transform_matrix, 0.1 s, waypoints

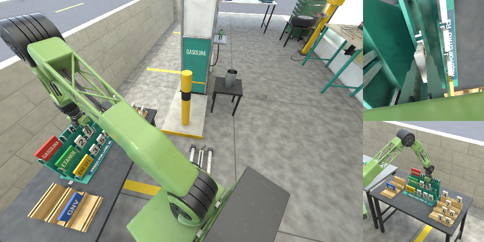R 893 106 166, 0 1 -100, -87 -49 -1, 12. Base. Camera -8 136 966, 44 -50 -75, -75 -66 0
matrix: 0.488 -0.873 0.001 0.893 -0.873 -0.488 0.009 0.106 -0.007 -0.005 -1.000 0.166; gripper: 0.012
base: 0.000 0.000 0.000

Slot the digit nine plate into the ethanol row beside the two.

matrix: 0.477 -0.879 0.003 0.893 -0.879 -0.477 0.007 0.106 -0.004 -0.006 -1.000 0.162; gripper: 0.007
base: 0.000 0.001 0.001
